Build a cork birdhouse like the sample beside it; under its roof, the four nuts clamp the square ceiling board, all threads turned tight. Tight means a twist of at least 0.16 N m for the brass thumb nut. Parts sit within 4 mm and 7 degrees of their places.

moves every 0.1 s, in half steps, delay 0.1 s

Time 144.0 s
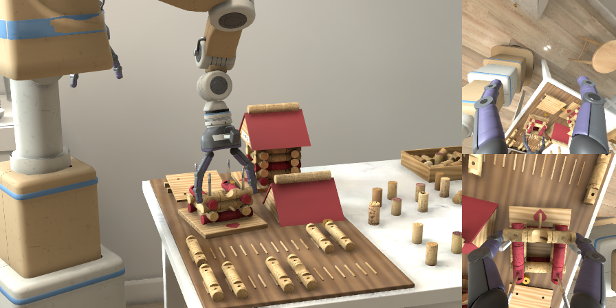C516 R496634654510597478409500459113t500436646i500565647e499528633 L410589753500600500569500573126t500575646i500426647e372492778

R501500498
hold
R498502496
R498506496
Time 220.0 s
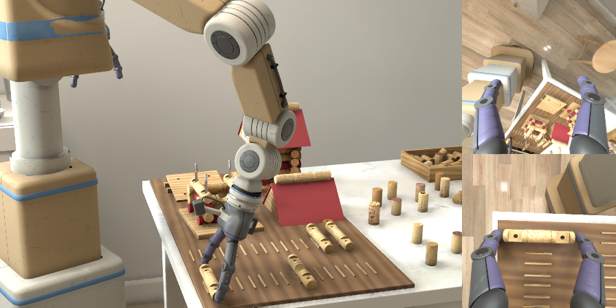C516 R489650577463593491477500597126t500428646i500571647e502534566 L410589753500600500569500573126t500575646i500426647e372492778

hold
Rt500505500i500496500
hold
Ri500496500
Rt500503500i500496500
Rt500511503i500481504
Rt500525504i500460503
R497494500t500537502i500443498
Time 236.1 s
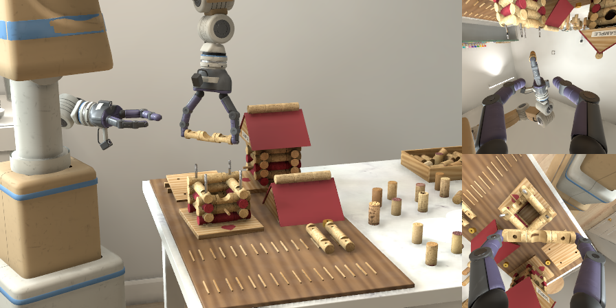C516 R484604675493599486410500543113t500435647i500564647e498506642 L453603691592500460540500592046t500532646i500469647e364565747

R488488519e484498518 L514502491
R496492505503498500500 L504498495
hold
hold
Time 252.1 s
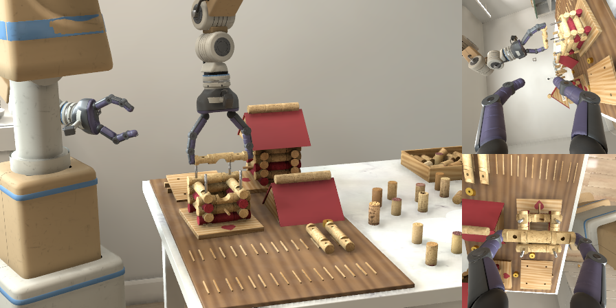C516 R493614656504599485405500470113t500435646i500564647e505508631 L439604697592501460513594531048t500533646i500468646e337563745

L498498499
hold
hold
hold
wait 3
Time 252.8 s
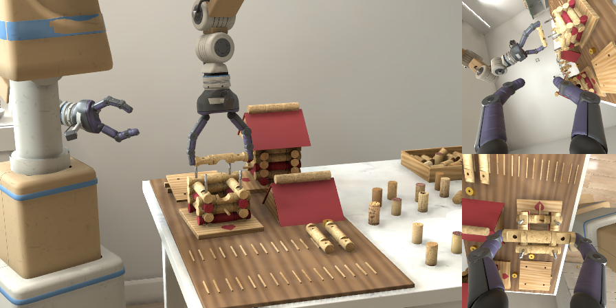C516 R493614656504599485405500470113t500435646i500564647e505508631 L439604697592500461515592535048t500533646i500468646e337563745

R502504487e506516489
R505512476e512526474 L500498497502500501500
R505516476500498500500 L500498497
R502516481
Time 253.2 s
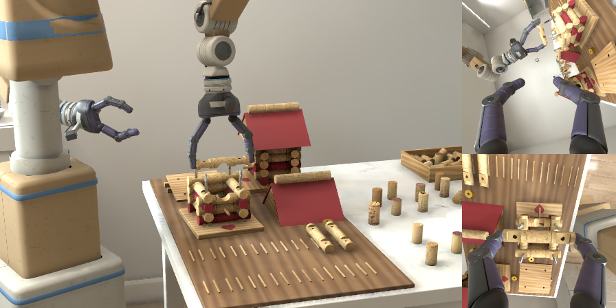C516 R494617653504599485405499470113t500435646i500564647e507511627 L439604697592501460514592536048t500533646i500468646e337563745

R500512490
R500510497
R500510497
R500508497e498514499
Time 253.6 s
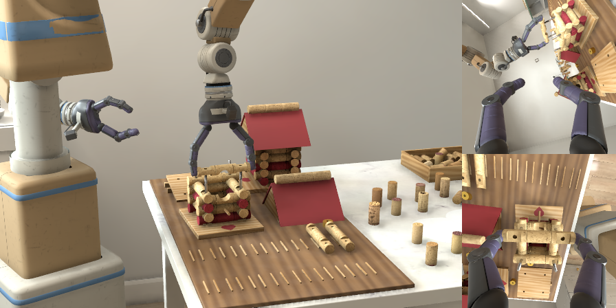C516 R494620652504599485405500469113t500435646i500564647e507513627 L439604697592501460514592536048t500533646i500468646e337563745

R500504497e498516499
hold
hold
hold
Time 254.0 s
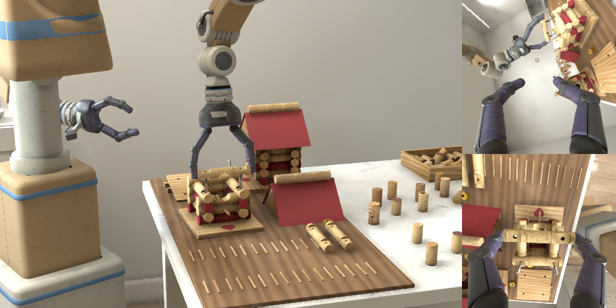C516 R494620652504599485405500469113t500435646i500564647e507515626 L439604697592501461514592536048t500533646i500468646e337563745

R498514499
R498532499
R498538499
R500534497e492538497
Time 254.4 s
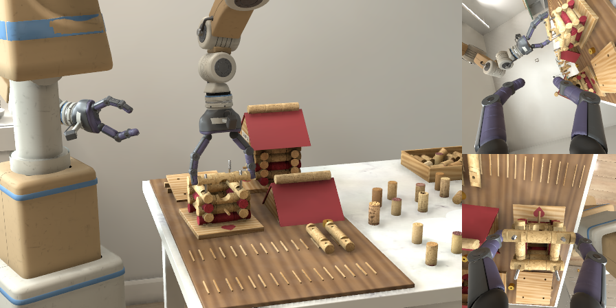C516 R494626652504599485405499469113t500435646i500564647e505519627 L439604697592501461514592536048t500533646i500468646e337563745

R498524499501500498500e495532494
R500516497
R498506499
hold
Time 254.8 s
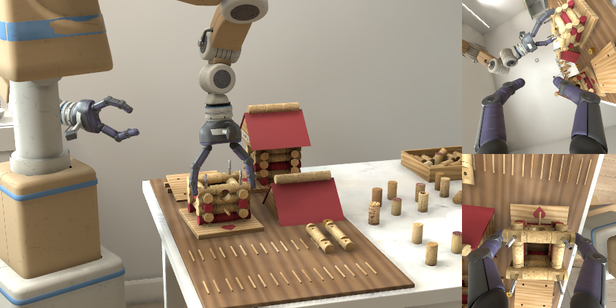C516 R494630652505599485405500469113t500435646i500564647e505524626 L439604697592501461514592536048t500533646i500468646e337563745

hold
Rt500529502i500455499 L500498497540500483500
Rt500510502i500485503 L500498497581502465500
Rt500499500i500501500 L500498500597502457500
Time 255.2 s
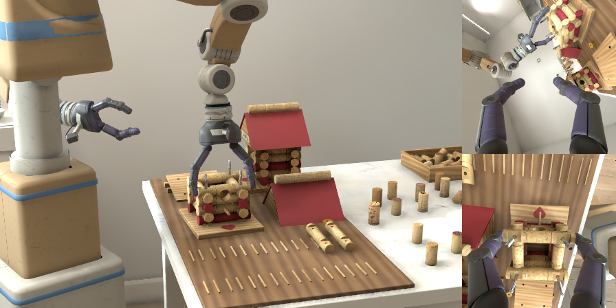C516 R494630652505599485405500469114t500434646i500565647e505524626 L439604697592501460525576560048t500533646i500468646e338563746

R500496497t500497500i500503500 L498498499597500457500
R501478496500496500500t500495500i500504500 L500496497596500459500e519496512
R505460494501492498500t500495500i500506500 L498496499593500462500
R517458490500480497500i500504500 L494494508564502481500
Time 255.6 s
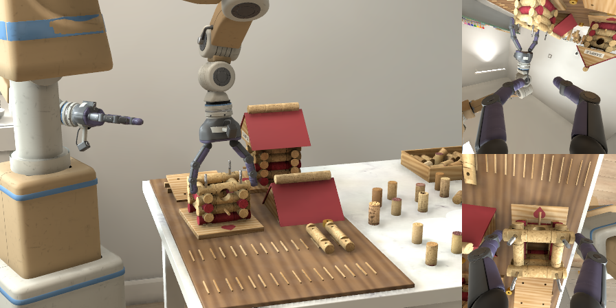C516 R495626651506599486406501467125t500429646i500570646e506521625 L439604697592501461539510591048t500533646i500468646e342562748

R530470483501468496500t500499500i500501500 L490490517530504503500
R540486477499462494500t500501500 L484486531516506519500
R542504477499462494500e512500471 L480484537517506528500
R544512475499462494500e510512467 L477482540520506530500
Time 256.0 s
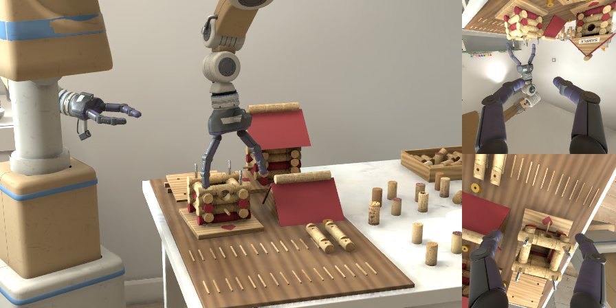C516 R503623648513598488418504444126t500428646i500571646e509517621 L436602703589518459542497591048t500533646i500468646e339553758

R544514475500462493500e510510467 L479482542520506530500
R544514475500462493500e509512464 L479482542518506529500
R542514474499462494500e508514463 L479482542518508529500
R544514475498462493500e507516458 L479482542519508532500
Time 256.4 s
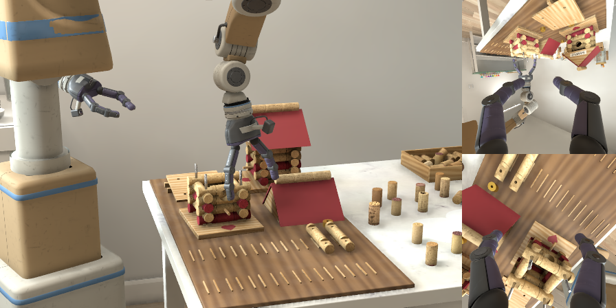C516 R512627643520598492437506423126t500429646i500571646e511520613 L431600713581543459547494588048t500533646i500468646e335539768

R545512473499462492500e506514459 L479482542519506532500
R544514475499462492500e505514456 L480484540520506530500
R544514475498462493500e503512460 L480484540520508530500
R544514475498462493500e502508464 L480484540520508530500
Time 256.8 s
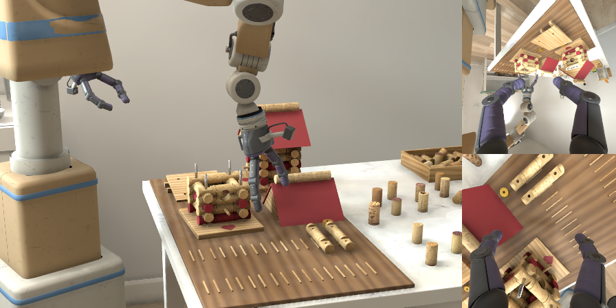C516 R522630638526596496461507408126t500429646i500571646e512523604 L426597722567565464553493584048t500533646i500468646e335527773

R544514475498462493500e500510463 L480484540520506530500
R544514475496460492500e500510460 L479484542519506532500
R544512475496462492500e498512463 L480484540519508532500
R544512475496462492500e498510463 L482484541520508533500
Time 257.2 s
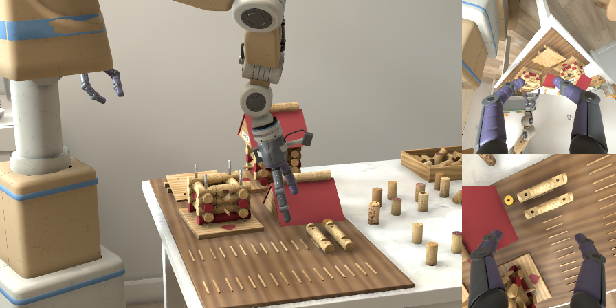C516 R532634633532595502489506401126t500429646i500571646e512525596 L421594732549583472559493581048t500533646i500468646e340520776

R544514475496462492500e495514466 L482484541519506532500
R544514475496462492500e496510472 L480484540519506532500
R540512477495466494500e496510482 L480486540520506533500
R526514485496474495500e496514489 L480486540520506533500e577470507
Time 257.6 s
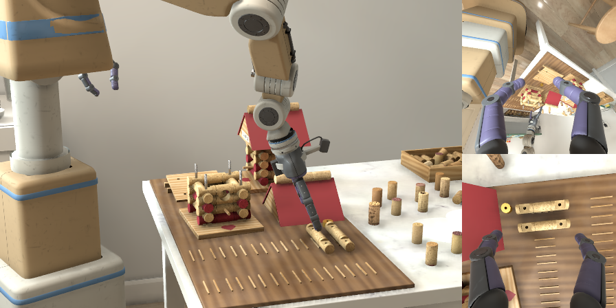C516 R542637629535593507516501401126t500429646i500571646e511527590 L416592742528594484563494577048t500533646i500468646e352515779

R512516491498484496500e494518495 L480486537519508532500e575462506
R504510495500492497500 L480486537519506532500e573458502
L483488532517506530500e568460499
L486490525513504522500e555472496
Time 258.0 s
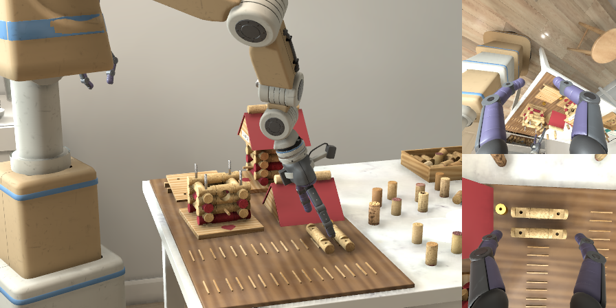C516 R544640628536593509523500403126t500429646i500571646e510529589 L412589750507600496568498574048t500533646i500468646e365507780

L491492516509502514500e537478498
L495496506504502508500
L494498501
hold
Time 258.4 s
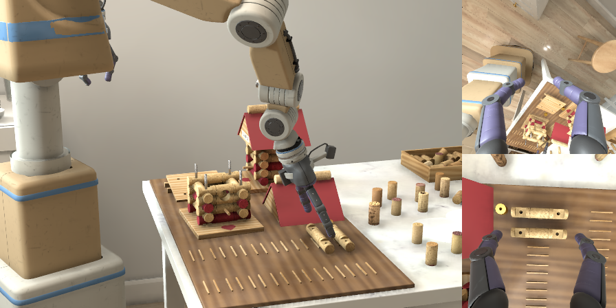C516 R544640628536593509523500403126t500429646i500571646e510529588 L411589753500600500569500573048t500533646i500468646e369504780

hold
hold
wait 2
R498512499
R500526500
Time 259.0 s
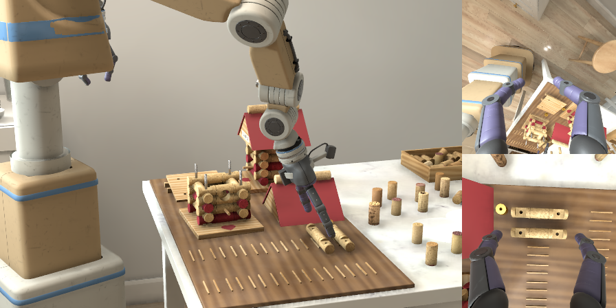C516 R544641627536593509523500403126t500429646i500571646e510530589 L411589753500600500569500573048t500533646i500468646e369504780

R500532500
R500532500 L498498499
R500526500
R498520499
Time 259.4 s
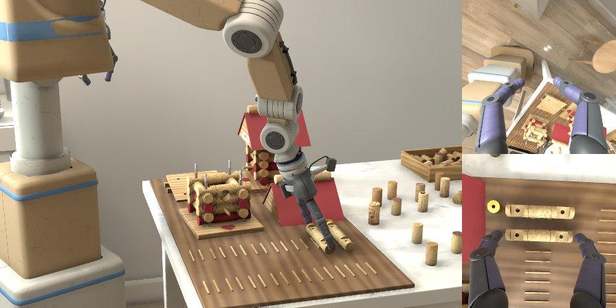C516 R544648628536593509523500403126t500429646i500571646e508535592 L411589753500600500569500573048t500533646i500468646e369504780

hold
hold
R498498499
R498498499
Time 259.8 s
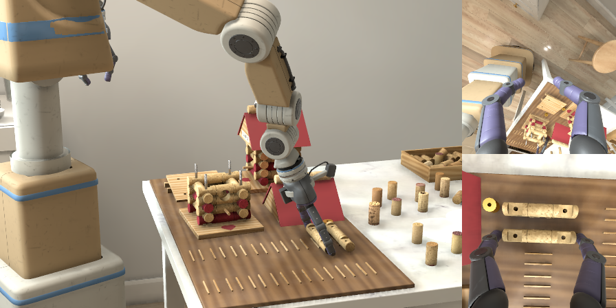C516 R544650628536593509523500403126t500429646i500571646e507537593 L411589753500600500569500573048t500533646i500468646e369504780

Rt500505500i500494500
hold
Rt500505500i500495500
Rt500500501i500499500
Rt500512504i500479504
Rt500527504i500457502
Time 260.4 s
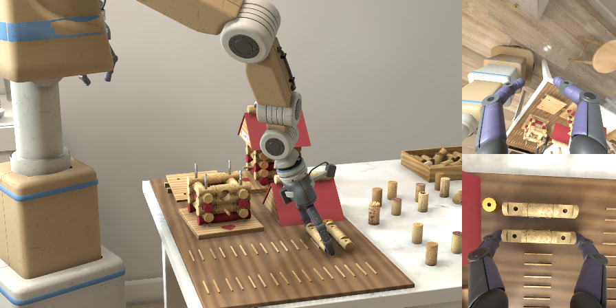C516 R544650628536593509523500403118t500432646i500567646e507537593 L411589753500600500569500573048t500533646i500468646e369504780

R498492499t500539501i500442496
R496474499t500538501
R489454504t500538500i500442494
R466442522500498500500
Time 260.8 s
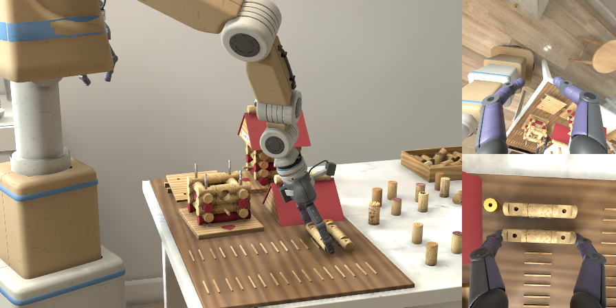C516 R544646628536593509523500403113t500435647i500565647e509533591 L411589753500600500569500573048t500533646i500468646e369504780

R443438540i500442495
R429436552498496499500
R425436554
R425438554
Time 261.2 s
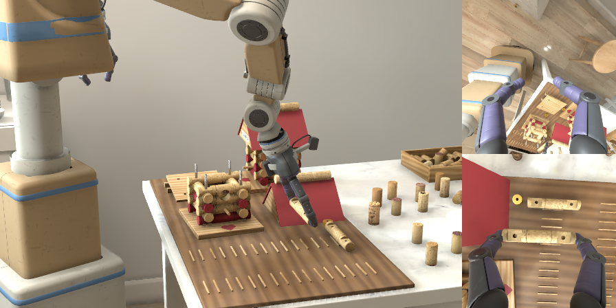C516 R532634637537593510525500403113t500435647i500565647e511527592 L411589753500600500569500573048t500533646i500468646e369504780

R425440554499498502500
R423440557499496502500
R424442555500496500500
R422440554500496500500e491480588
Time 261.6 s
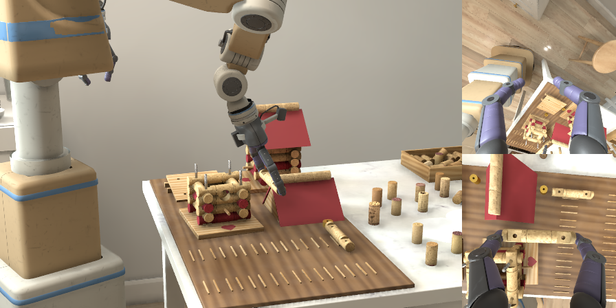C516 R516621648536593511528500404113t500435647i500565647e511524603 L411589753500600500569500573048t500533646i500468646e369504780

R425444554e485464606
R426458552497498500500e475458616
R431478546497498500500e467464608
R454502528e471478576
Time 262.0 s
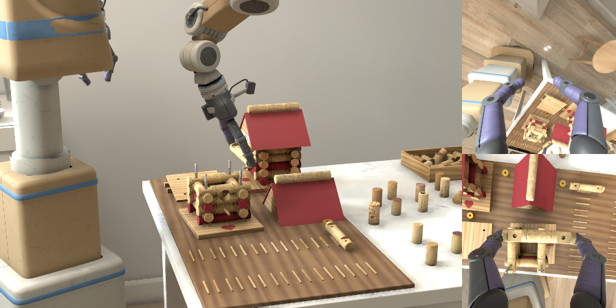C516 R500611660536593512530500405113t500435647i500565647e507517625 L411589753500600500569500573048t500533646i500468646e369504780

R479522512
R494520501
R500506497
hold
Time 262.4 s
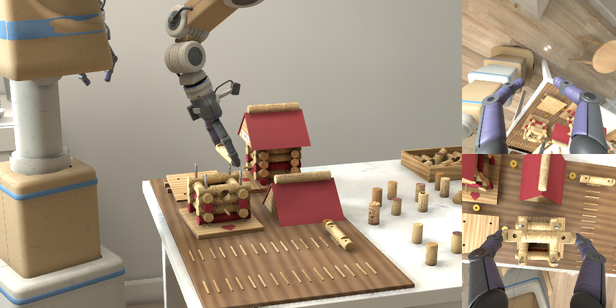C516 R496615663536593511530500405113t500435647i500565647e505517629 L411589753500600500569500573048t500533646i500468646e369504780

hold
hold
hold
hold
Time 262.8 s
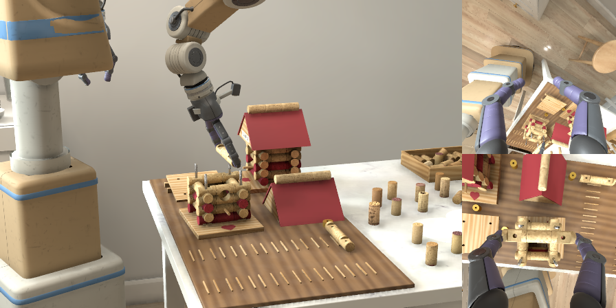C516 R496614663536593511530500405113t500435647i500565647e505517629 L411589753500600500569500573048t500533646i500468646e369504780

hold
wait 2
R510504500
R519512504
R519516504
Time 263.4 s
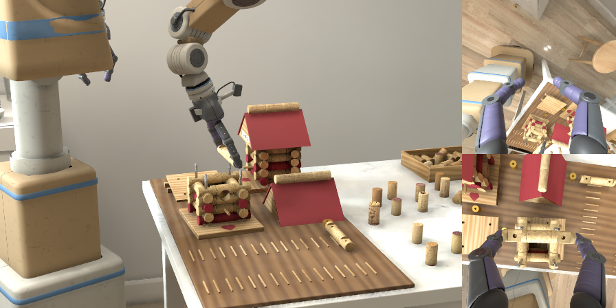C516 R498616664536593511530500405113t500435647i500565647e505518628 L411589753500600500569500573048t500533646i500468646e369504780

R512514501
R504512498
R500512497
R500510497
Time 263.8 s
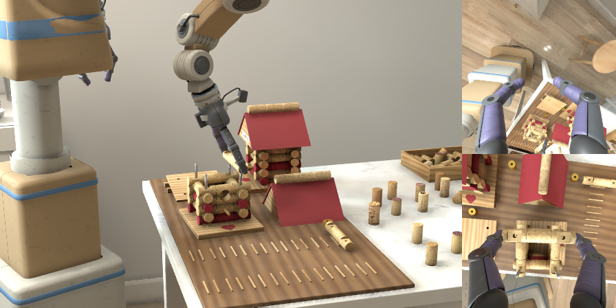C516 R500619664536593511530500405113t500435647i500565647e505520628 L411589753500600500569500573048t500533646i500468646e369504780

R500508497
hold
hold
hold
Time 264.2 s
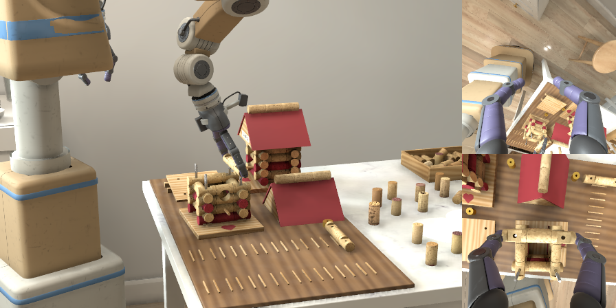C516 R500621664536593511530500405113t500435647i500565647e505521628 L411589753500600500569500573048t500533646i500468646e369504780

R500512497
R500524497
R497526498
R500520497
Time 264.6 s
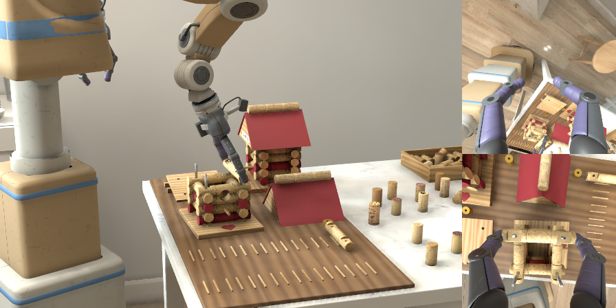C516 R500625664536593511530500405113t500435647i500565647e504524628 L411589753500600500569500573048t500533646i500468646e369504780

R500516497
R500510497
R497504498
hold
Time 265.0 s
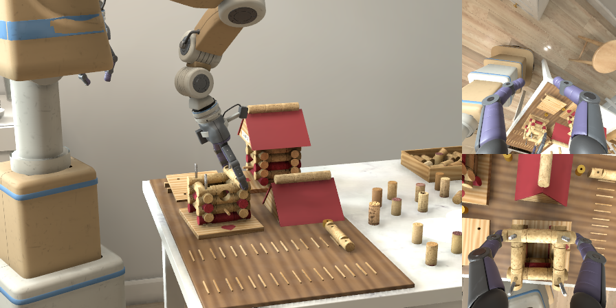C516 R500628664536593511530500405113t500435646i500565647e503526627 L411589753500600500569500573048t500533646i500468646e369504780

hold
R500500497
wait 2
Rt500526502i500458500
Rt500507501i500488502
Rt500499500i500501500
Rt500497500i500503500
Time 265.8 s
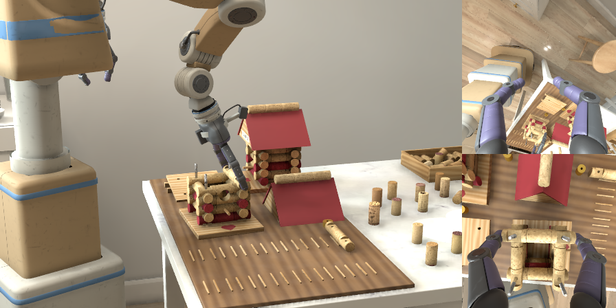C516 R500628664536593511530500405116t500433646i500566646e503526627 L411589753500600500569500573048t500533646i500468646e369504780

Rt500494500i500505500
Rt500495500i500505500
Rt500497500i500503500
hold
Rt500501500i500499500
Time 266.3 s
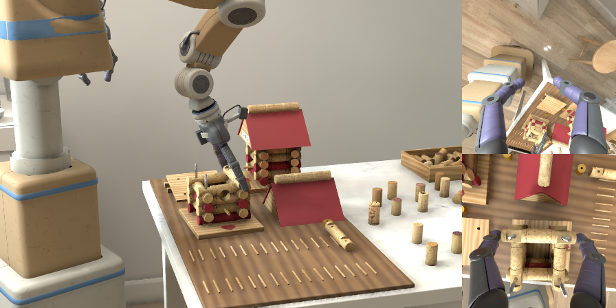C516 R500628664536593511530500405126t500428646i500572646e503526627 L411589753500600500569500573048t500533646i500468646e369504780

hold
R500492497
R500470497
R505448494
R524436481
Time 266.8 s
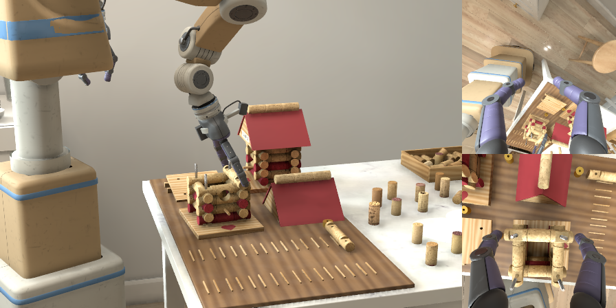C516 R500623664536593511530500405126t500428646i500571646e505522627 L411589753500600500569500573048t500533646i500468646e369504780

R547440467500502500500
R569476454
R582518447500504500500
R587538443
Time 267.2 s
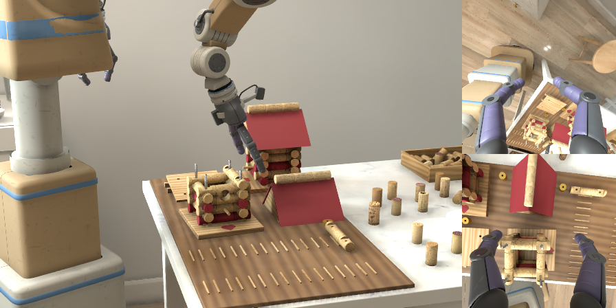C516 R514618656536593511528500404126t500428646i500571646e511516614 L411589753500600500569500573048t500533646i500468646e369504780

R589542441500502500500e511522421
R586540442500502500500e505526429
R585540443501504498500e498532439
R583540445501504498500e495528454
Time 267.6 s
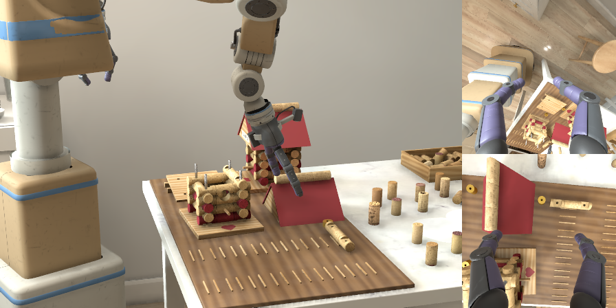C516 R533627644536593509526500403126t500428646i500571646e512521599 L411589753500600500569500573048t500533646i500468646e369504780

R585540443
R582538447501502498500
R572536454501502498500e488536489
R547532467501502498500
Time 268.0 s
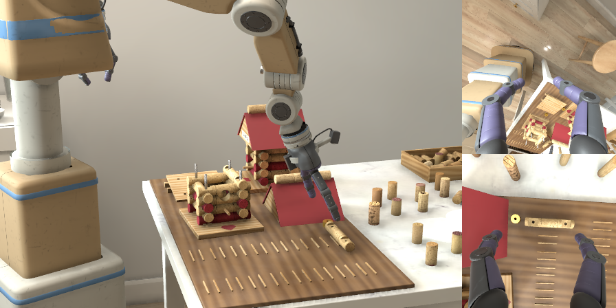C516 R551636633536593509524499403126t500428646i500571646e511527594 L411589753500600500569500573048t500533646i500468646e369504780

R526524479
R510512493
hold
hold
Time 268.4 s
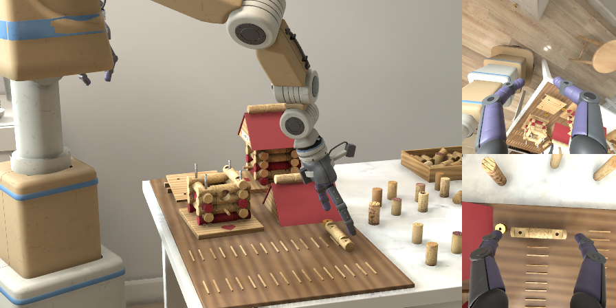C516 R554640630537593509524500403126t500428646i500571646e510531594 L411589753500600500569500573048t500533646i500468646e369504780

hold
hold
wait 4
R500514500
R501530498500502500500
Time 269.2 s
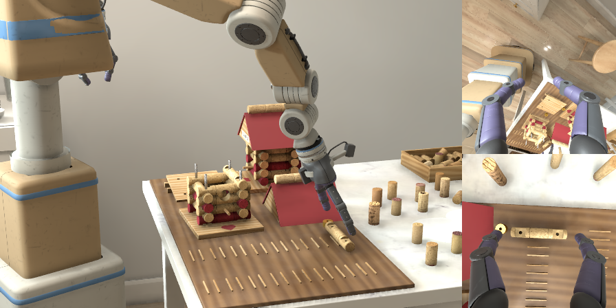C516 R555641630537593509524500403126t500428646i500571646e509532595 L411589753500600500569500573048t500533646i500468646e369504780

R500532497
R500526497
R499516494
R500506490
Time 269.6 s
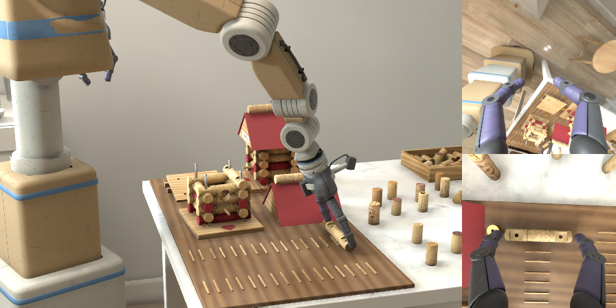C516 R555648630537593509523500403126t500428646i500571646e506537598 L411589753500600500569500573048t500533646i500468646e369504780

R501502486
R501504486t500502501
R499508492
R497510498t500505502
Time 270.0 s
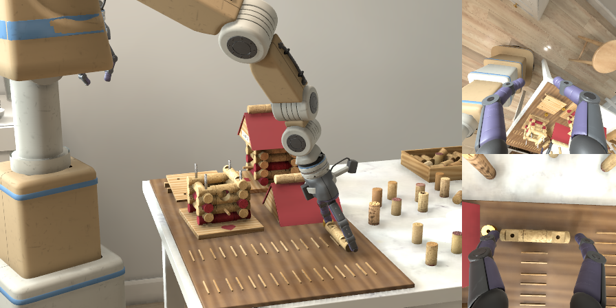C516 R555648628537593510523501403126t500423644i500571646e506538597 L411589753500600500569500573048t500533646i500468646e369504780

R497508498497500500500t500507503
R497508498t500509503
Rt500510503
Rt500511504
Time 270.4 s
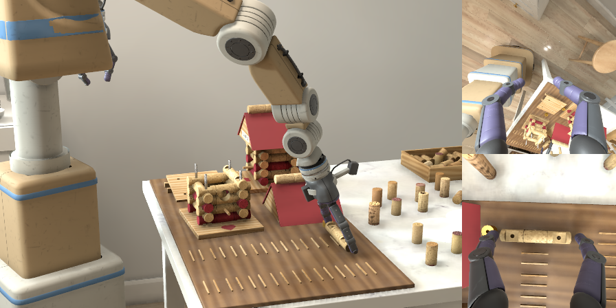C516 R556649629536593512523503403126t500424644i500571646e506538597 L411589753500600500569500573048t500533646i500468646e369504780

R496504495t500511504
R496496495t500511504
R498490493t500511504
R500492490t500510503
